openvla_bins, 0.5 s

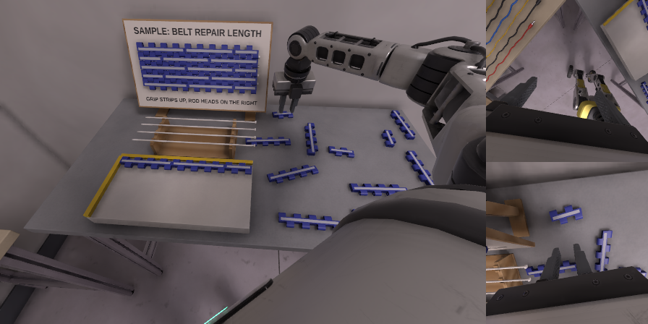R 145 -177 660, -1 53 85, 100 -5 4, 26. L -376 101 64, 0 63 78, 85 -41 33, 110. Base. Head -32 51. Camera 484, 0 -63 -78

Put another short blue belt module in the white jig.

155 121 177 135 122 122 60 128 128 128 128 128 128 255 128 128 128 128 128
